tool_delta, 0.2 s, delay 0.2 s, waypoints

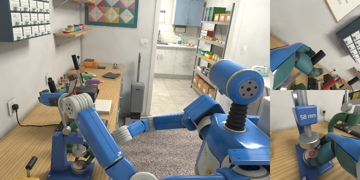R -202 631 793, -49 71 -51, -72 0 69, 27, tips 16 18 124, 15 76 125, 6 44 75. L -302 301 801, -18 4 98, 95 -24 19, 46, tips 15 -16 125, 21 -78 125, 4 -77 125. Base. Camera 688, 2 33 94, 100 -7 0

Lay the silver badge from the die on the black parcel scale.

R498501501500500500501t498499500i500501500m500500499 L500501500501500501501t500500500i500499500m500500500 B500499500
